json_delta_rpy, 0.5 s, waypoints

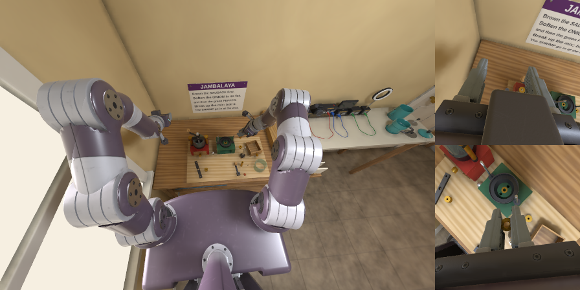R 530 -201 1109, 31 43 -85, 80 -60 -1, 16. L 536 215 1297, 82 5 -57, 6 -100 0, 60. Base. Camera 11 -7 1840, 52 -5 -85, -10 -100 0

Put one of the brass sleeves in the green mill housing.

{"right": {"position": {"x": 44.0, "y": 30.0, "z": -23.5}, "rotation": {"roll": -0.5, "pitch": -0.8, "yaw": -1.0}, "grip": 0.07}, "left": {"position": {"x": -0.5, "y": 0.1, "z": 0.1}, "rotation": {"roll": -0.1, "pitch": 0.0, "yaw": 0.0}}, "base": {"forward": 0.1, "left": 0.1, "turn_left": 0.0}}
